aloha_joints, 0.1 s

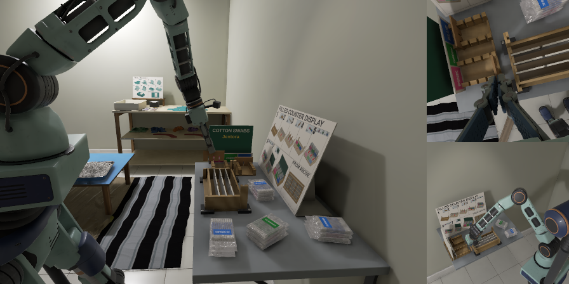R joints 3 45 46 109 -74 43 -76, 520 244 129, 35 -3 -94, -24 -97 -6, 3. Torso joints 404. Base. Camera 260 -550 400, 31 91 -28, 95 -31 3
[0.048, 0.780, 0.800, 1.911, -1.297, 0.754, -1.323, 0.02, 0.404, 0.000, 0.000, 0.000]

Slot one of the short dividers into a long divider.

[0.161, 0.703, 0.788, 2.028, -1.305, 0.684, -1.357, 0.00, 0.404, 0.000, 0.000, 0.000]
